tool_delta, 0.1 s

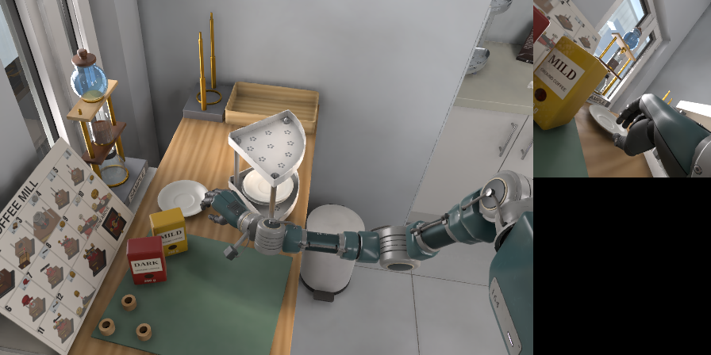R -111 939 851, -51 71 48, -51 -70 50, 16, tips 15 31 124, 21 62 125, 4 62 125, -13 63 121, -27 65 109. Base. Camera 993, 4 69 73, 100 -5 0

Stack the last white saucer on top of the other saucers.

R499503517500499501501t500500500i500500500m500500500l500500500 B500500500
